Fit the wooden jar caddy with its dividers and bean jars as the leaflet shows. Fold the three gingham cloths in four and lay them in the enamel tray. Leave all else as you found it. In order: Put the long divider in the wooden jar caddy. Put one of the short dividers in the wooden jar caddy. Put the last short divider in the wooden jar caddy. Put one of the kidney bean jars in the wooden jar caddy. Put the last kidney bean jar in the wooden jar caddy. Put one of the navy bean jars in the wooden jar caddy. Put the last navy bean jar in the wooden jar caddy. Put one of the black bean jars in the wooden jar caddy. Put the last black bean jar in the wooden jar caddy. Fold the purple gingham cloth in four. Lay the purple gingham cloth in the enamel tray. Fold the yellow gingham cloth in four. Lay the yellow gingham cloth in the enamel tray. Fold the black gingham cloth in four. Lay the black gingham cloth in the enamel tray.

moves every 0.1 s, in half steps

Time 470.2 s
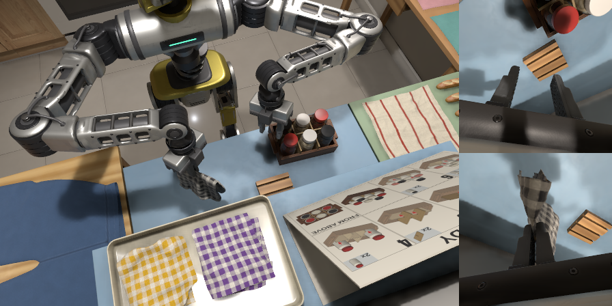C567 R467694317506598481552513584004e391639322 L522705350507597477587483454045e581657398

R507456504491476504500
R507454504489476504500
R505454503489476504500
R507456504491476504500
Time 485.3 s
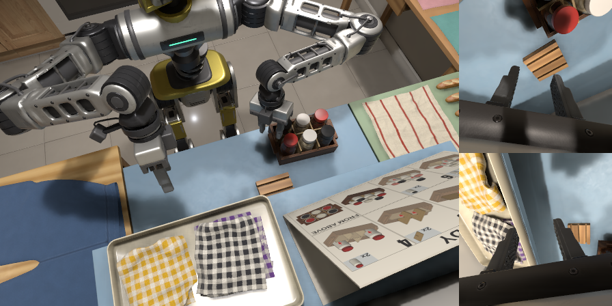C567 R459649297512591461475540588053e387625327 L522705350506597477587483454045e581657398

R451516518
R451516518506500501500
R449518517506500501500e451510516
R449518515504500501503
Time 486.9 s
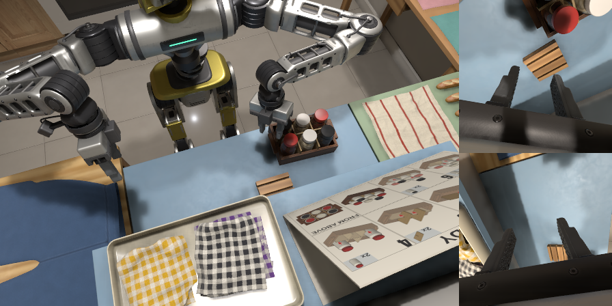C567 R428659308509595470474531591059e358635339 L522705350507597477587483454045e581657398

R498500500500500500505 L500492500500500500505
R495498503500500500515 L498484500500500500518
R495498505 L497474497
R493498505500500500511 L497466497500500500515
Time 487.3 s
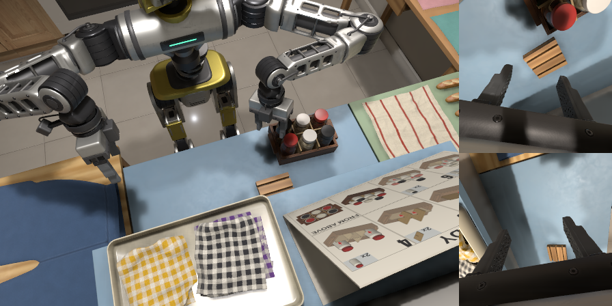C567 R427659309509595470474531591085e357635339 L522700349506597477587483454076e581655397

R490498506 L497458497
R490496508500500500512 L497454495500500500514
R490496508 L497454495
R490498508502500500509 L495456497500500500513
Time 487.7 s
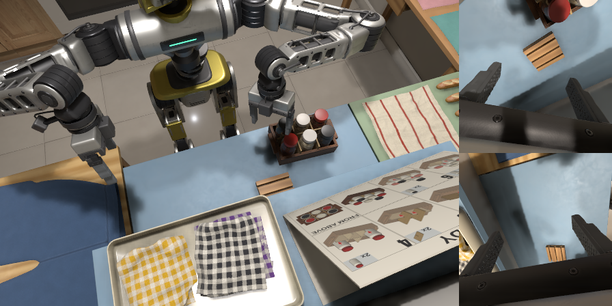C567 R425658310509595470474531591106e356636341 L521690349506597477587483454104e580651395

R490498506 L495458497
R490498506500500500504 L497462497500500500505
R493498505 L498472498
R497498503 L498482498
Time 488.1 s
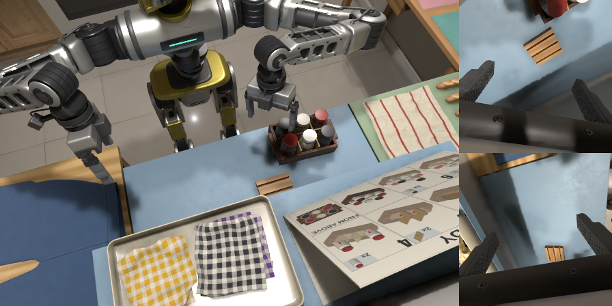C567 R423658311509595471474531591110e354636342 L520683348506597476587483454110e579648393

L498490498
hold
hold
hold
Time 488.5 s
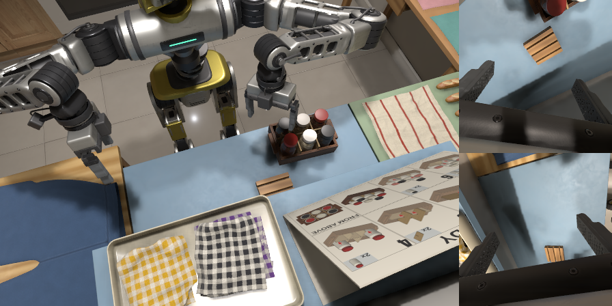C567 R423658312509595471474531591110e354636342 L520682348506597476587483454110e579647393

hold
hold
hold
hold
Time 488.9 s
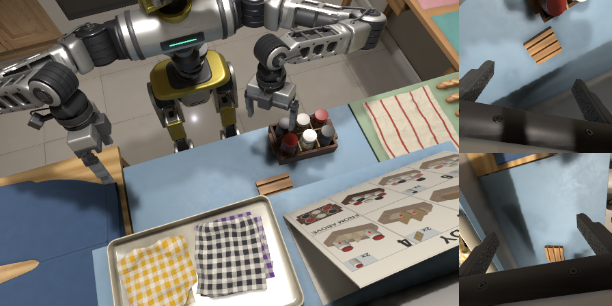C567 R423658312509595471474531591110e354636342 L520682348506597476587483454110e579647393

done
